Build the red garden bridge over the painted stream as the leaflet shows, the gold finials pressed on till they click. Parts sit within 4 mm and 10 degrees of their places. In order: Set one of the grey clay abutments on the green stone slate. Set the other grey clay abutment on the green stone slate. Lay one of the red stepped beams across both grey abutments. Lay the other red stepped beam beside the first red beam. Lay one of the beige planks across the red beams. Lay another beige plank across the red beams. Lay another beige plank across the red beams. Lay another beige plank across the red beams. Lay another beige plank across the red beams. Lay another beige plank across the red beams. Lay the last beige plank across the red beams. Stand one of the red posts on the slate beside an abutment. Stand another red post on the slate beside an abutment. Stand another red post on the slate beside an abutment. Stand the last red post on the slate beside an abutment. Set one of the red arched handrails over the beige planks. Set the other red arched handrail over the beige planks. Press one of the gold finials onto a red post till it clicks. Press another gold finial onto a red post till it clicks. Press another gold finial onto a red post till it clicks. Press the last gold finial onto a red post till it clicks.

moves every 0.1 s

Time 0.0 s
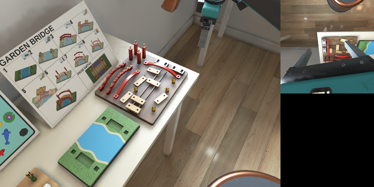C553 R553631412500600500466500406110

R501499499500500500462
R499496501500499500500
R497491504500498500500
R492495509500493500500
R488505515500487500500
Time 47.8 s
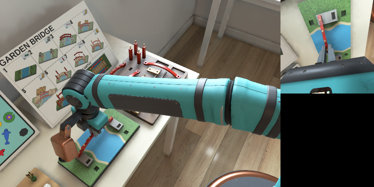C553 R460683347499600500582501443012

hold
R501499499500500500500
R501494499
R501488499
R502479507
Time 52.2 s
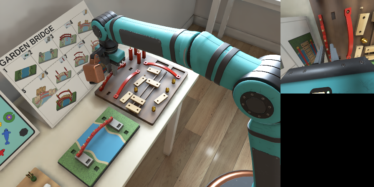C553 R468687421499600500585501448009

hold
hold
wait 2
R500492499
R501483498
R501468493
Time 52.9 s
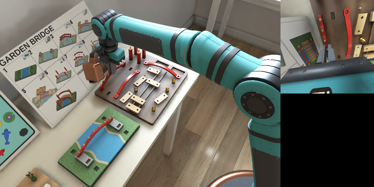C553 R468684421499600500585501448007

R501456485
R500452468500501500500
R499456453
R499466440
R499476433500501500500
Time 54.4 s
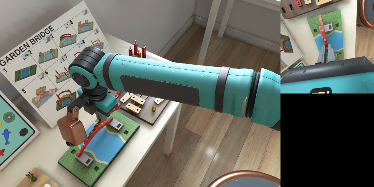C553 R467668350499600500583501445007

R500518463499501500500
R500520474
R500519485
R501516493
R501510498
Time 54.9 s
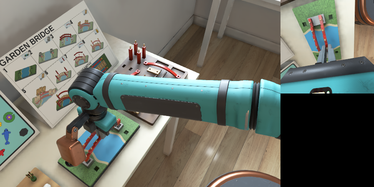C553 R467676341499600499583500444007

R501505500
R501502500
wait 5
R501499500
hold
hold
R502502501501500500500
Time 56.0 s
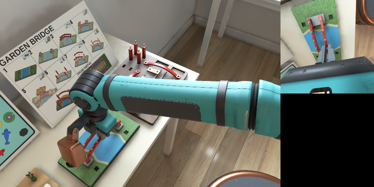C553 R467677341499600499583500444007

R502504501502501500500
R502506501
R501507500
R500507500
R500506500
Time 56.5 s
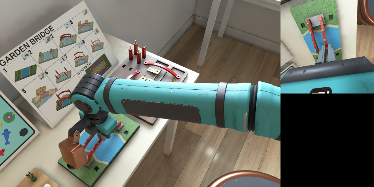C553 R467680342499600501583501444007

R501505500
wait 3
R501499500500500500510
R501499500500500500509
hold
hold
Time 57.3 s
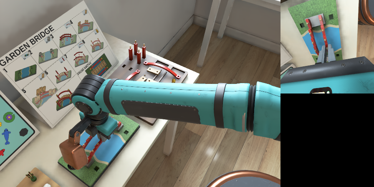C553 R467681342499600500583501444007

hold
hold
R501497500
R501491500
R503483502
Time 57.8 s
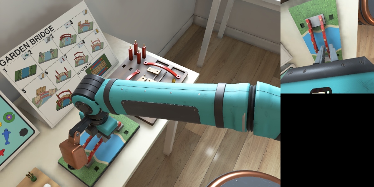C553 R468681342499600501583501444016

R512477515500499500500
R522476531
R531483546500498500500
R536492554
R537500556501498500500
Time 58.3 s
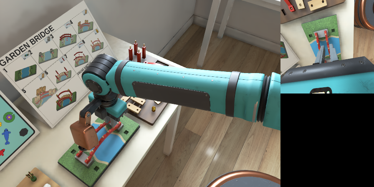C553 R476673354499600500584501445016

R537505555501498500540
R534508550501498500540
R531512545501498499538
R525517536
R519522528
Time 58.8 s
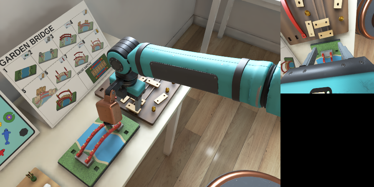C553 R489677374499600500585501447068

R512522517
R506520509
R503514503
R501509500
R501504499
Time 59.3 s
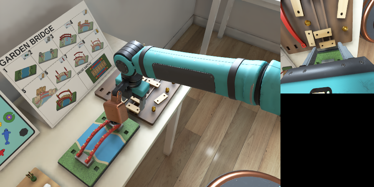C553 R491685379500600501585501447068

hold
hold
hold
R500502499
R501505499
R501510498
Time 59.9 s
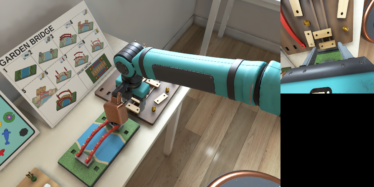C553 R491686379500600501585501447068

R501513499
R500512499
R500510499
hold
hold
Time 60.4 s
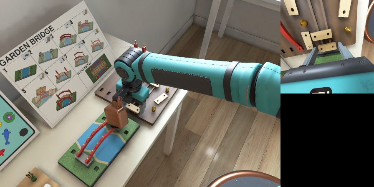C553 R491691379500600501585501447068

hold
R501499499500500500478
hold
hold
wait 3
R500492499
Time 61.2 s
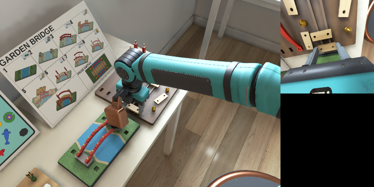C553 R491691379500600501585501447058

R499483498
R494468491
R487458482
R477458468
R467465457
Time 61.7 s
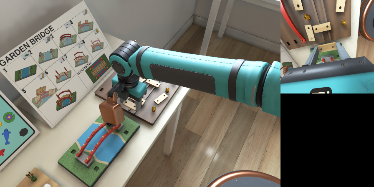C553 R488680374500600501585501447058

R461477448
R457486444499501501500
R457493443
R456497443499501501500
R458500445
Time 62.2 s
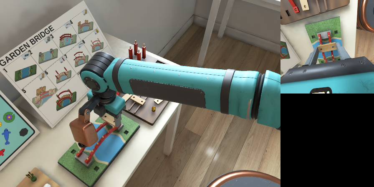C553 R471674352500600501584501446058

R459501448
R464503452499501501500
R467505457
R473508464
R478511471
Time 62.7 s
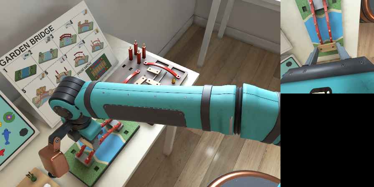C553 R456675333499600501584501446058

R486513481
R492513488500500500500
R497510495
R500506498
R500503500
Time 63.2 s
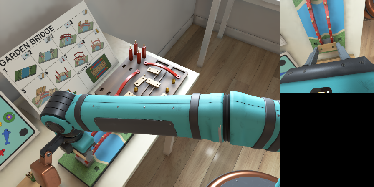C553 R452680328499600501584501445058

hold
hold
R501499500
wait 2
R501501500
R501504500
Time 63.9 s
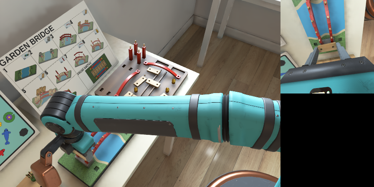C553 R452681328499600501584501445058

R501507500500501500500
R501508500
R501507500
R501506500
R501504500
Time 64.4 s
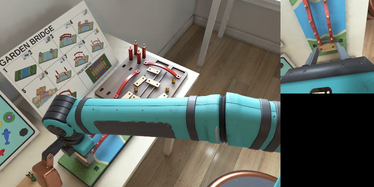C553 R452685328500600501583501445058

hold
hold
hold
R501499500500500500510
R501499500500500500509
hold
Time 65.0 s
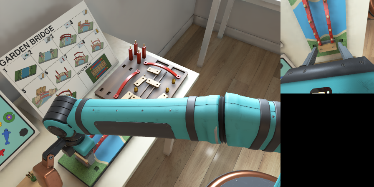C553 R452685328500600501583501445067

hold
R501497500
R501491500
R503482503
R511473514
R521468527
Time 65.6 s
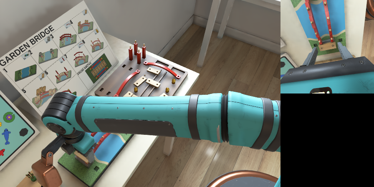C553 R453681329500600501583501445067

R532473542
R539482551
R542492556500500500500
R543496557500499500505
R543498557
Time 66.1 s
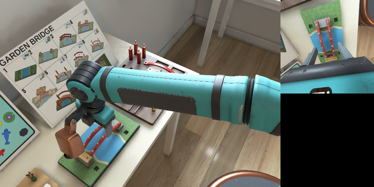C553 R467674349499600500584501445068

R543499558
R543499558
R542500557
R541501555
R538503551
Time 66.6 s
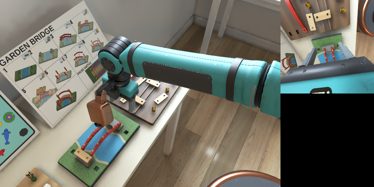C553 R484674372499600500584501446072

R534508546
R529514539
R522520529
R515523519500500500500
R508521510
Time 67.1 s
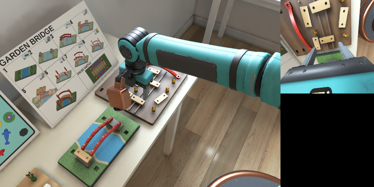C553 R495680388499600500584501446072

R504517504
R502511500
R501506499
hold
hold
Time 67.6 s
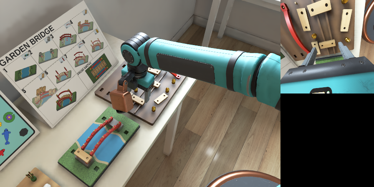C553 R496685389499600500584501446072

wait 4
R500499499
hold
hold
R500501498
R501504498
R501509498
R501512499
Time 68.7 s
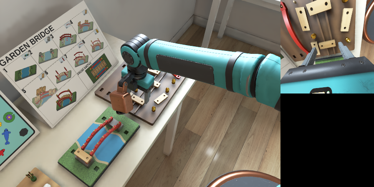C553 R495687389499600500584501446072

R500512500
R500509500
R500505499
hold
hold
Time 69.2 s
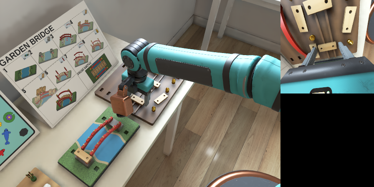C553 R495691389499600500584501446072

R501499499500500500474
hold
hold
hold
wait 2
R500491499
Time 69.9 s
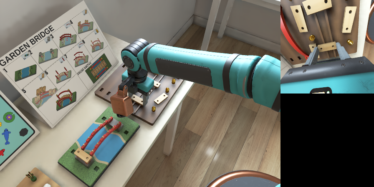C553 R495691389499600499584500446058

R499482497
R492469488
R484462476
R473462461
R465469451
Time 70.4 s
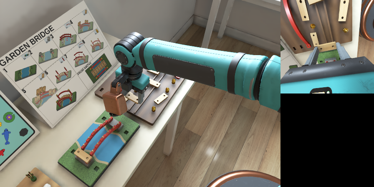C553 R490679381499600500584501446058

R460478444500500500500
R458485441
R458489440
R458492440
R458494442
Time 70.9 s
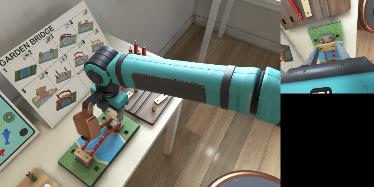C553 R473673357500600501584501445058

R460495444
R464498449
R468500454
R473504461
R477507468500501500500
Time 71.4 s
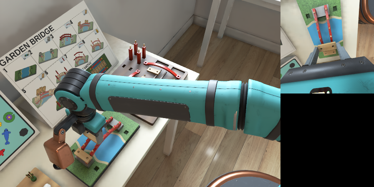C553 R459673338499600500584501445058

R485510478
R492511487
R497510495
R500507499
R500504500
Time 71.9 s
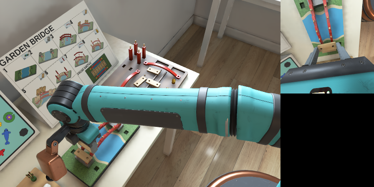C553 R456678333499600501583501445058

R501501500
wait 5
R501499501
hold
hold
hold
R501501500
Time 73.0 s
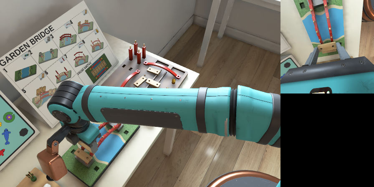C553 R456678333499600501583501445058

R501504500
R501507500
R501508500
R501508500
R501506500
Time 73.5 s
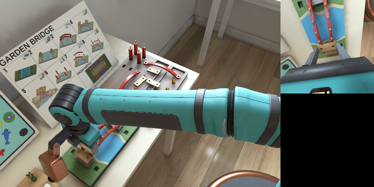C553 R456681333499600500583501445058

R501504500
R501502500
hold
hold
hold
R501499500500500500510
